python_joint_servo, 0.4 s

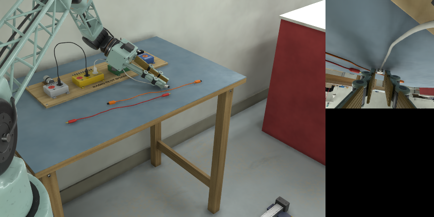R joints -47 77 60 -59 81 -42, 866 466 25, 44 -77 -47, 87 50 0, 23. Torso joints 222. Camera -51 -632 783, 55 65 -53, 77 -64 0
arm.servo_j([-0.813, 1.343, 1.039, -1.033, 1.409, -0.735])
arm.gripper.move(0.023)
torso.move(0.222)

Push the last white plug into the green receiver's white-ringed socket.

arm.servo_j([-0.812, 1.337, 1.049, -1.033, 1.398, -0.725])
arm.gripper.move(0.000)
